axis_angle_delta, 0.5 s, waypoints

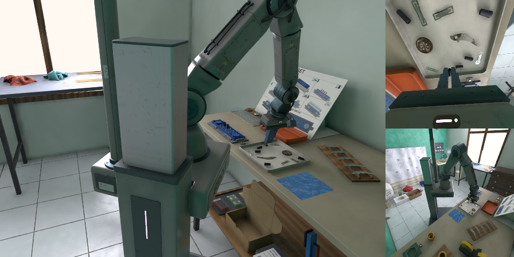R 385 -246 50, 19 16 -97, -65 76 0, 7. Base. Camera -671 -270 533, 87 29 -40, 33 -94 2

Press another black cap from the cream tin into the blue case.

position: 5.3 7.7 5.6; rotation: -0.58 0.46 0.67 32.6; gripper: 0.7
base: 0.0 0.0 0.0
